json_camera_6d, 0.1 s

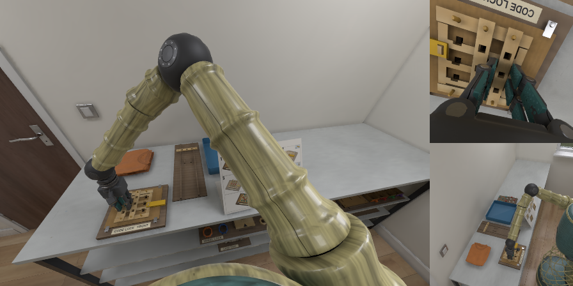R -412 277 652, 1 81 59, -98 11 -14, 26. Base. Camera 1500, 0 -80 -60
{"arm": {"position": [-0.412, 0.277, 0.652], "rotation": [0.184, 0.576, -0.796, -0.983, 0.113, -0.145], "gripper": 0.026}, "base": [0.000, 0.000, 0.000]}

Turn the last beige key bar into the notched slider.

{"arm": {"position": [-0.411, 0.266, 0.645], "rotation": [0.197, 0.574, -0.795, -0.980, 0.121, -0.155], "gripper": 0.026}, "base": [0.000, 0.000, 0.000]}
